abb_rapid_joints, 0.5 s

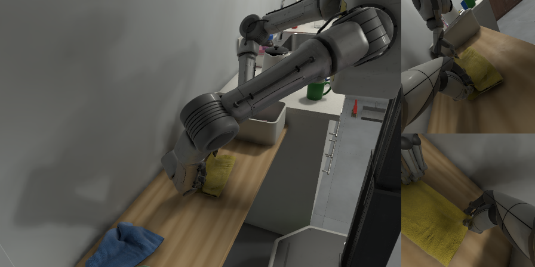R joints 71 22 -122 92 21 -45 123, 539 25 28, -19 7 -98, 96 20 -17, 0, tips 18 49 132, 28 60 135, 5 59 135, -11 55 131. L joints 56 53 -114 78 -2 28 45, 524 223 28, 3 -10 -99, 3 99 -10, 0, tips 18 -47 132, 25 -62 136, 6 -59 134, -11 -55 131. Torso joints 926. Camera 139 1014 818, 35 -77 -54, -92 -38 -6
T_ROB_R: MoveAbsJ [70.5,22.0,-121.8,91.8,21.4,-44.6,122.6], vmax, fine, tool0;
T_ROB_R: g_MoveTo 0.0;
T_ROB_R: Set_thumb [18.5,49.0,132.2];
T_ROB_R: Set_index [28.2,60.5,135.2];
T_ROB_R: Set_middle [5.4,59.5,134.7];
T_ROB_R: Set_ring [-11.0,54.9,131.4];
T_ROB_L: MoveAbsJ [56.4,52.6,-114.3,78.2,-2.0,27.5,44.7], vmax, fine, tool0;
T_ROB_L: g_MoveTo 0.0;
T_ROB_L: Set_thumb [18.2,-47.3,132.1];
T_ROB_L: Set_index [24.6,-62.5,135.7];
T_ROB_L: Set_middle [5.9,-59.1,134.3];
T_ROB_L: Set_ring [-11.1,-55.3,131.3];
Set_torso [925.7];

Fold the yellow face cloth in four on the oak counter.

T_ROB_R: MoveAbsJ [70.4,22.0,-121.8,91.6,21.3,-44.5,122.5], vmax, fine, tool0;
T_ROB_R: g_MoveTo 20.5;
T_ROB_R: Set_thumb [15.4,30.6,134.1];
T_ROB_R: Set_index [25.3,70.7,135.4];
T_ROB_R: Set_middle [6.3,71.2,135.6];
T_ROB_R: Set_ring [-11.0,67.9,130.9];
T_ROB_L: MoveAbsJ [56.3,52.4,-114.3,77.9,-2.0,27.6,44.6], vmax, fine, tool0;
T_ROB_L: g_MoveTo 21.0;
T_ROB_L: Set_thumb [15.1,-30.0,134.0];
T_ROB_L: Set_index [24.8,-70.3,135.2];
T_ROB_L: Set_middle [6.9,-70.8,135.1];
T_ROB_L: Set_ring [-11.1,-67.2,131.2];
